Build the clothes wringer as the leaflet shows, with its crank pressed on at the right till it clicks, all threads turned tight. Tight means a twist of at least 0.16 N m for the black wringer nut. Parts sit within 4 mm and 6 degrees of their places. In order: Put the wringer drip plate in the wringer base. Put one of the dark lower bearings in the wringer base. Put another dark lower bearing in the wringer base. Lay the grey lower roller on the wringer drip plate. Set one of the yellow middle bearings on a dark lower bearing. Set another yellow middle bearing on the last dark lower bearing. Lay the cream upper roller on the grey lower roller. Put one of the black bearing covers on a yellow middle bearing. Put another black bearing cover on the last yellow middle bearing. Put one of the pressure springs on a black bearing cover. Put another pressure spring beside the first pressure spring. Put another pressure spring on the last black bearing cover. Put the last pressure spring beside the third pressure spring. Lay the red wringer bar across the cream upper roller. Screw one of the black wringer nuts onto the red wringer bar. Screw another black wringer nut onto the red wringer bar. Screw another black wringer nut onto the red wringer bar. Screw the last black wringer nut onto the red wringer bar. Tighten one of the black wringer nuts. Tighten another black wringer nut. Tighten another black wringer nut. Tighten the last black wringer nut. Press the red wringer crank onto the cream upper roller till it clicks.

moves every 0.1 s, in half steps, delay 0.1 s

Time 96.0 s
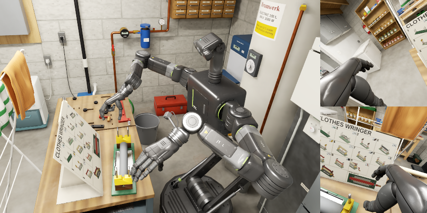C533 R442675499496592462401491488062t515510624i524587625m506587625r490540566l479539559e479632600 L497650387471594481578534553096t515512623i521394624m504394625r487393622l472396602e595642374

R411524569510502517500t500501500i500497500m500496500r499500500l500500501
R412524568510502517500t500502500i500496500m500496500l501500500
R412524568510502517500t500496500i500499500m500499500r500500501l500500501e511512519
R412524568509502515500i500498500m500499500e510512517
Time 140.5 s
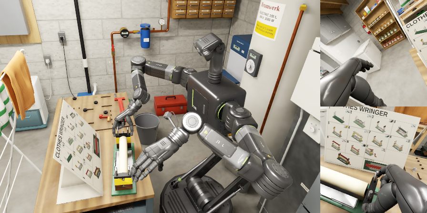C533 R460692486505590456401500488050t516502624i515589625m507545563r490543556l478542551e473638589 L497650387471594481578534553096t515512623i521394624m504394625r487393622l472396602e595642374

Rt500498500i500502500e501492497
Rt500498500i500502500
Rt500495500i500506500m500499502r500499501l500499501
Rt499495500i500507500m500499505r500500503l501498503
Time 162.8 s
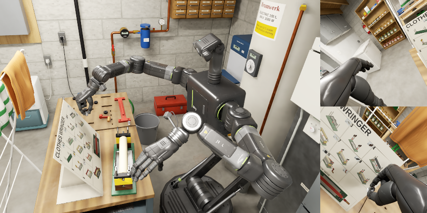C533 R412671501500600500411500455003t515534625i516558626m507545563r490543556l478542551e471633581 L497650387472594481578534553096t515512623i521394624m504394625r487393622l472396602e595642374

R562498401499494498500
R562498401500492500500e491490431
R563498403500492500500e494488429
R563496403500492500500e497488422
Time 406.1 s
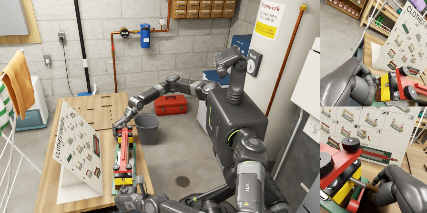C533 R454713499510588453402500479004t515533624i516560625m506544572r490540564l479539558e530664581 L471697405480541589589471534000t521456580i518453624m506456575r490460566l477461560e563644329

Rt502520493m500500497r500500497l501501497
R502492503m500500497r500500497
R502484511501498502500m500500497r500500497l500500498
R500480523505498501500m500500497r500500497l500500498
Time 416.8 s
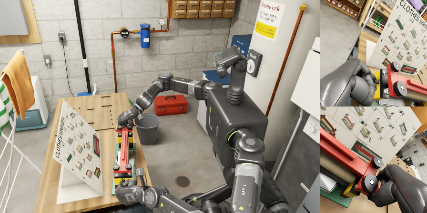C533 R462697498499600506400500493005t517533624i516562625m507545563r490543556l478541551e516656571 L471697413479542589590472534000t521456580i517451625m506456575r490460566l477461560e560650330

R502496499486500499500
R502498499488500500500
R502498499491500501500
hold
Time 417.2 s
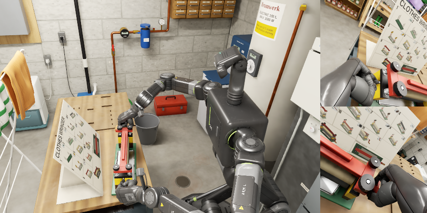C533 R462697497500600495400499493005t517533624i516562625m507545563r490543556l478541551e519657574 L471697413479542589590472534000t521456580i517452625m506456575r490460566l477461560e560650330

R503496501
hold
hold
R502498499
R502498496t501512496i502488496
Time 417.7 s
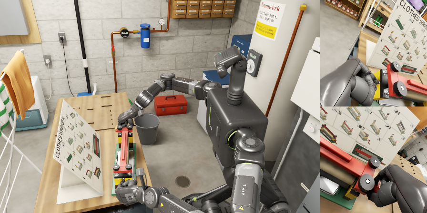C533 R462697497500600495400499493005t516533624i516562625m507545563r490543556l478541551e520657574 L471697413479542589590472534000t521456580i517452625m506456575r490460566l477461560e560650330

R502498496497500499500t500504499i500496499
R502498499495500499500t500499500i500501500
R503498501493500500500t501499500i500501500
R502498499493500500500t501498500i500501500
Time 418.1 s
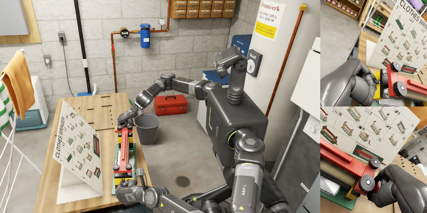C533 R462697497500600492400500493008t515531624i515563625m507545563r490543556l478541551e520657574 L471697413479542589590472534000t521456580i517452625m506456575r490460566l477461560e560650330

Rt501498500i500502500
hold
hold
Rt500498500m500499503r500499502l500499502
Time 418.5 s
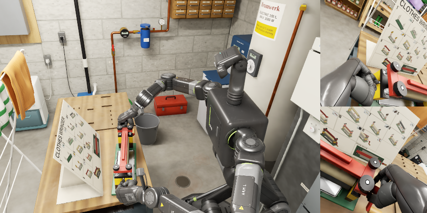C533 R462697496501599490400500493011t516529624i515566625m507545563r490543556l478541551e520658575 L471697413479542589590472534000t521456580i517452625m506456575r490460566l477461560e560650330

Rt499498500m500499506r500500504l500499504
Ri500501500r500499504l500499503
Rt499499500m499500505r500497504l501499505
Rt499499500m499501504r500497504l501499504
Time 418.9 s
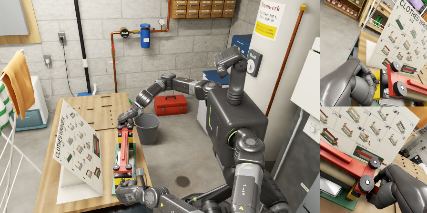C533 R462697496500599490400500493012t516528624i515566625m507544568r490542560l478540555e520658575 L471697413479542589590472534000t521456580i517452625m506456575r490460566l477461560e560650330

Rr500498504l501499504
Rt500497500i500502500m500500502r500500502
R503490501498500501500m500500502r500500502
R504478502496500500500m500500502
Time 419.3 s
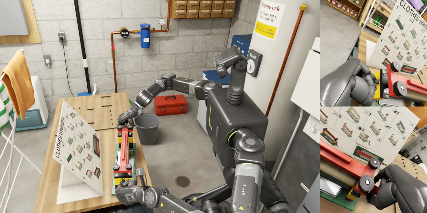C533 R462697496500599490400500493015t515526624i516568625m506544572r490540564l479539559e520658575 L471697413479542589590472534000t521456580i517452625m506456575r490460566l477461560e560650330

R502470503493500500500m500500502r500500502
R501468506488500500500
R499476514478504499500r500501501e526490527
R500488526468506498500
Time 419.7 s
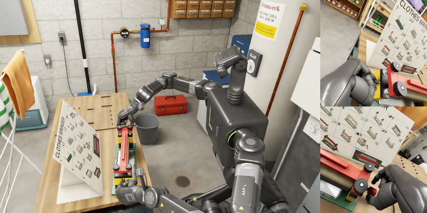C533 R462692497500599483400499493017t515525624i516569625m506544574r490540566l479539559e522656577 L471697413479541589590472534000t521456580i517452625m506456575r490460566l477461560e560650330

R500498538456510497500
R499500545448512499500
R498504543444512501500
R500508538443512502500
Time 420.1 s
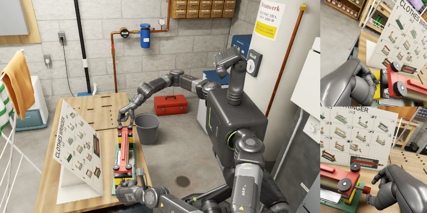C533 R461691503499588453400500501017t515524624i516569625m506544574r490540566l479539559e534656586 L471697413479542589590472534000t521456580i517452625m506456575r490460566l477461560e560650330

R502514529443512502500
R503520524444512504500
R501522518447510504500
R505522511449508505500
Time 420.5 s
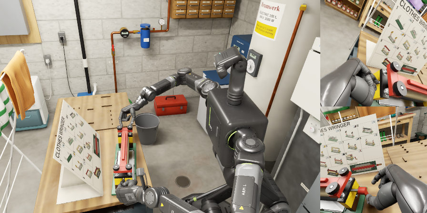C533 R461694508493563423400500509017t515524624i516569625m506544574r490540566l479539559e548656593 L471697413479542589590472534000t521456580i517452625m506456575r490460566l477461560e560650330

R502520508456508505500
R501514506468508505500e513526499
R500510504479506504500e518546496
R502506503488502503500e517538497
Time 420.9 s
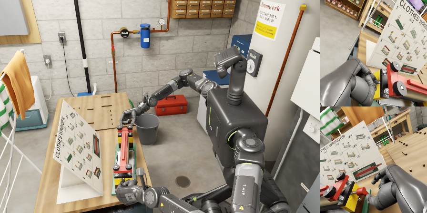C533 R461697509487539409401500515017t515524624i516569625m506544574r490540566l479539559e552659594 L471697413479542589590472534000t521456580i517452625m506456575r490460566l477461560e560650330

hold
hold
hold
hold
Li500502499
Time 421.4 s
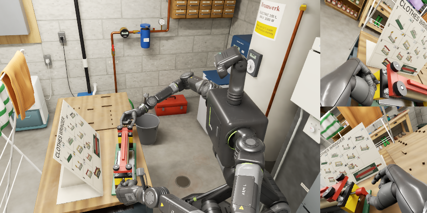C533 R461697510486536408401500515017t515524624i516569625m506544574r490540566l479539559e554664594 L471697413479542589590472534000t521456580i517452625m506456575r490460566l477461560e560650330

hold
R501498497
Li500501500
Li500502499
Li500501500
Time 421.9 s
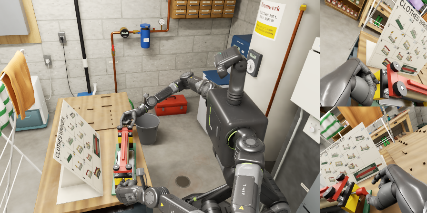C533 R461697509486536408401500515017t515524624i516569625m506544574r490540566l479539559e554664594 L471697413479542589590472534000t521456580i517452625m506456575r490460566l477461560e560650330

Li501503499
Li500501500
Rt503501501i499503500m500500501 Li500502499
Rt524512499i500517501m500500513r500500502l500500501
Rt545532488i502546493m498522542r498506531l500498511
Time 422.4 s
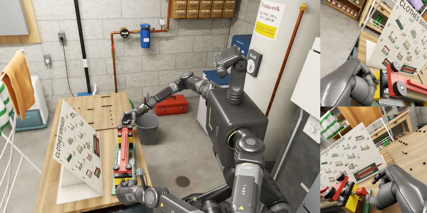C533 R461697509486536408401500515017t522526625i515574626m506543577r490540567l479539559e554664594 L471697413479542589590472534000t521456580i517451625m506456575r490460566l477461560e560650330

Rt548550471i507562479m496573547r494546554l493518538 Li500501499
Rt526560458i509553473m499603517r489590537l483560540 Li500500499
Rt499551460i509530479r493597500l478580515 Li500499500
Rt487531476i506511489r498562478l486566489 Li501504499
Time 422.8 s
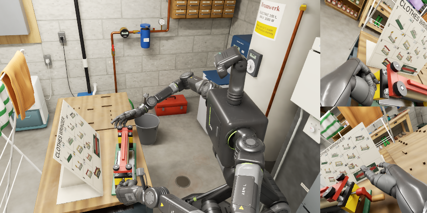C533 R461697509486536408401500515035t572582591i522636605m503627621r480603621l468573605e554664594 L471697413479542589590472534000t521456580i517451624m506456575r490460566l477461560e560650330

Rt491511492i502498502m500511491r500514491l497522490 Li501506498
Rt496497503i495480517m499487509r500494505l501504497 Li501507497
Rt494482511i491451526m499436516r503456519l502481511 Li501508497
Rt484468512i492425519m501402487r508416499l509447508 Li501508497
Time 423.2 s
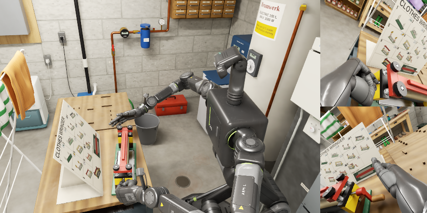C533 R461698509486536408401500515020t559599579i523627613m504640614r480634608l460615593e554664594 L471697413479542589590472534000t521456580i517452624m506456575r490460566l477461560e560650330

Rt473457504i497434508m503417460r509413463l516426481 Li501504498
Rt471461495i499463498m502459454r506446447l514443459 Li501507497
Rt479473494i500490498m501491476l511476463
Rt490488496i500498499m500497492 Li502511495
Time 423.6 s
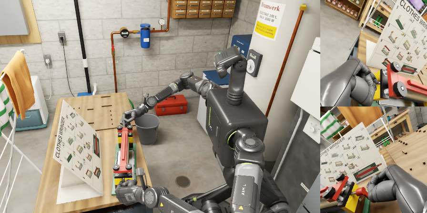C533 R461698509486536408401500515000t530553585i517554626m506544581r490540574l476539571e554664594 L470697413479542589590472534000t521456580i517452624m506456575r490460566l477461560e560650330

Ri500498500m500500495r500500496l501500494 Li502509496
R502498496t497497498i500495499 L503496498i502510496
R503498489 L505496492
R504496484i501496499 L504494491i501510496
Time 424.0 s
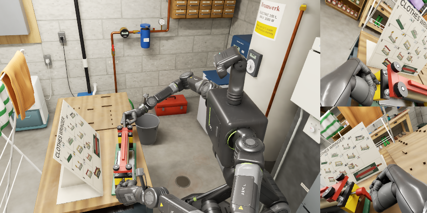C533 R461698509486536408401500515000t522545581i517551626m506544575r490540566l478539560e554664594 L470698413479542588590472534000t521456580i518453624m506456575r490460566l477461560e560650330

R504496484
R503498486 L502500496i499494503
Li499493503
Li499494503
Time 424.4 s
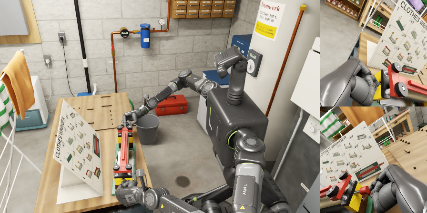C533 R461697506486536408401499515000t521544580i518548625m506544574r490540566l478539560e551660593 L471697412479542589590472534000t521456580i518458623m506456575r490460566l477461560e561649330

Li499498501
hold
Li500498501
hold
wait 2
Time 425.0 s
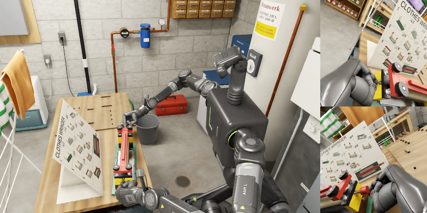C533 R461697506486536408401500515000t521544580i518548625m506544574r490540566l478539560e550660593 L471697412479542589590472534000t521456580i518452625m506456575r490460566l477461560e561649330

hold
R501498495 L501498497
R503498489 L500498500
R503496486 L500498504
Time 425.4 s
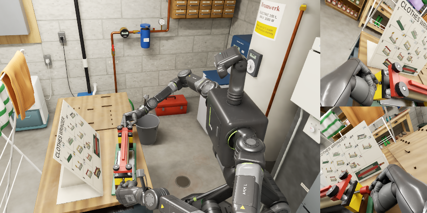C533 R461697505486536408401500515000t521544580i518548625m506544574r490540566l478539560e549659593 L471697412479542589590472534000t521456580i518452625m506456575r490460566l477461560e561649330

R504498488 L500498512
R504498488 L501500513
R506498487i499499500 L501498513
R507498484 L501498518
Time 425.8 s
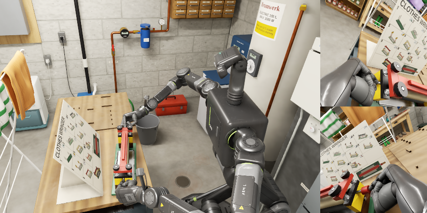C533 R462697503485536408401499515000t521544580i517549625m506544574r490540566l478539560e548657593 L470697413479542588590472535000t521456580i518453624m506456575r490460566l477461560e560650330

R506500480 L502498522i499499500
R506500480499498498500i500497499
Li499500500
hold
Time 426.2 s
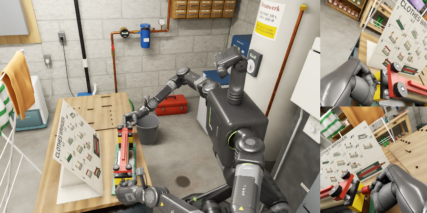C533 R462697503484536408401500517000t521544580i517550625m506544574r490540566l478539560e547655593 L470698413478542588589472535000t521456580i517453624m506456575r490460566l477461560e560651330

hold
Ri500496499 Li499498501
R506502482 L503496520
R504502488 L502496515
R503500493 L503498510i499497501
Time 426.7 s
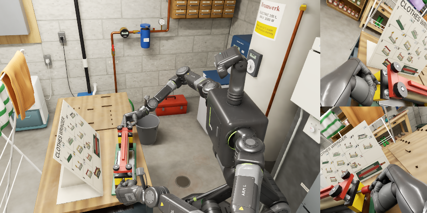C533 R462697503484536408401500517000t521544580i517548625m506544574r490540566l478539560e547655593 L470697413478542588589472535000t521456580i517453624m506456575r490460566l477461560e560651330

R503500498 L503498505
R503500501 L503498501
R502500503 L502498496
R501498509 L503498489
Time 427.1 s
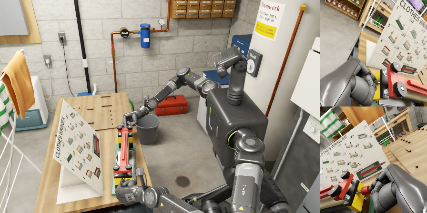C533 R462697504486536408401500515000t521544580i517546624m506544574r490540566l478539560e548657593 L471697413479542589590472534000t521456580i517452625m506456575r490460566l477461560e560650330

R499498517 L503498477
R497498525i500501500 L503498470i500501500
R496496533 L506496464
R497492537 L506494459
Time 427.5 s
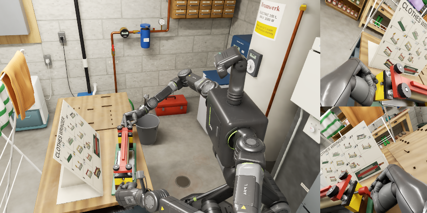C533 R461697507486536408401500515000t521544580i518545624m506544574r490540566l478539560e551660594 L471697410480541589590472534000t521456580i517451625m506456575r490460566l477461560e562648329

R497492530i499504501e524524502 L505492469
Re512514500
L501498497
Ri500502501
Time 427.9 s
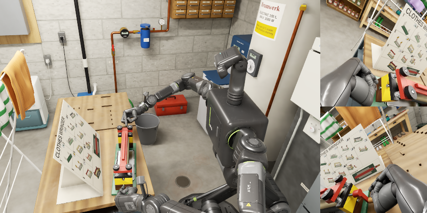C533 R461697512486536408401500515000t521543580i518545624m506544574r490540566l478539560e556665594 L472696404479542589590472534000t521456580i517452625m506456575r490460566l477461560e565644328

hold
R504494502502500499500 L503496498501502497500
R506486510505498497500 L507488493499504494500
R509476518508494498500e503478505 L507478481496504493500e502446503
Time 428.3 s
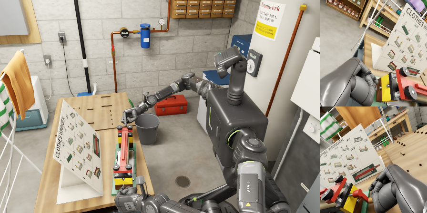C533 R461696512486536408401501515000t521544580i518547624m506544574r490540566l478539560e556664594 L472696404480542589590471533000t521456580i517452625m506456575r490460566l477461560e564643328

R509472523510492497500 L511474477497504490500e514464496
R514460531515490493500 L519462470495508484500e534496491
R519446542520488490500 L528448462494512478500
R523436549523486488500 L533438454493514474500
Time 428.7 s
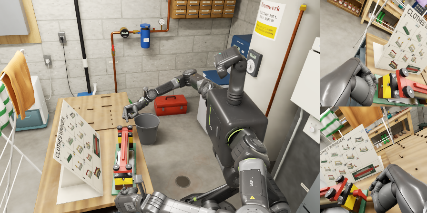C533 R463691517492543410401503510000t521544580i518547624m506544574r490540566l478539560e558658596 L474691399487545588588465531000t521456580i517452625m506456575r490460566l477461560e567636328

R522434552523486488500 L533436454493514474500
R519442547522488489500 L529444459494512475500
R514456538517490490500 L521456466495510480500
R509474523510492494500 L514474480497506488500
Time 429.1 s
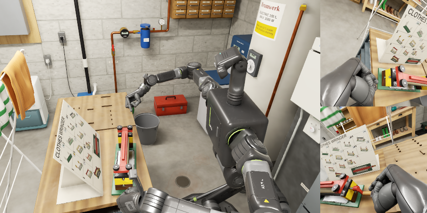C533 R468679528504557418400510502000t521544580i518547624m506544574r490540566l478538560e562647598 L481679390503550587584451525000t521456580i517452625m506456575r490460566l477461560e574636326

R504488507503496498500 L505488492
hold
hold
L500500500
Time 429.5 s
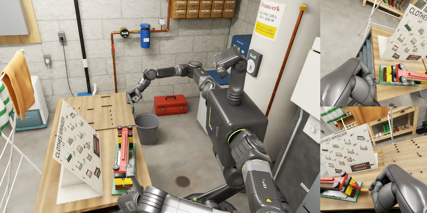C533 R469676531508561421401512500000t521544580i518547624m506544574r490540566l478539560e562646598 L483676387508551586581447524000t521456580i517452625m506456575r490460566l477461560e575635326

hold
hold
R497500499 L499502498
hold
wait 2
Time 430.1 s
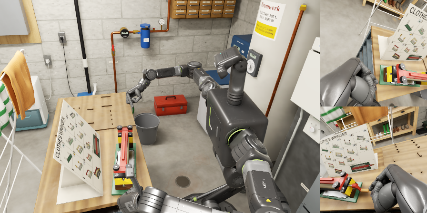C533 R468676531508561421401512499000t521544580i518547624m506544574r490540566l478538560e562647598 L483677387508551586581447524000t521456580i517452625m506456575r490460566l477461560e574635326

hold
hold
hold
hold
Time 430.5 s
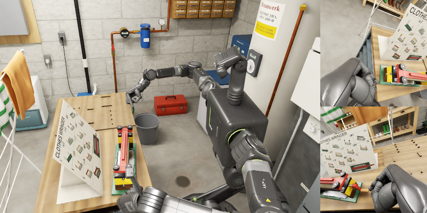C533 R469676531508561421401512499000t521544580i518547624m506544574r490540566l478539560e562647598 L483677387508551586581447524000t521456580i517452625m506456575r490460566l477461560e574635326

hold
L500498500
hold
hold
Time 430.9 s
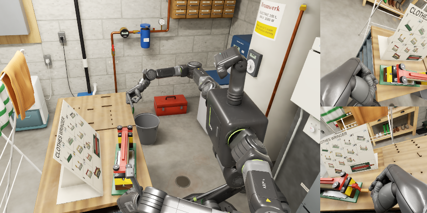C533 R469676531508561421401512499000t521544580i518547624m506544574r490540566l478538560e562647598 L483677387508551586581447524000t521456580i517452625m506456575r490460566l477461560e574635326

done
